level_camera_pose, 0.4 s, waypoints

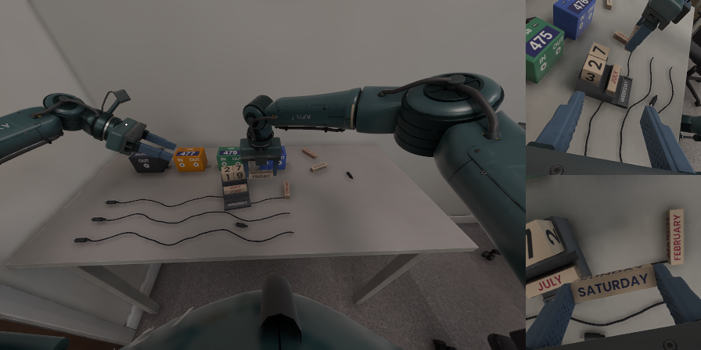R -6 362 430, 1 99 16, 100 -1 5, 77. L -260 270 411, 80 58 15, 27 -12 -96, 57. Base. Camera 477, 0 66 75, 100 0 0
R499591357501599516600499505077 L435567353580558515527488404057 B500500500

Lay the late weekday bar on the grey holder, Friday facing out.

R480602349498599512599499517065
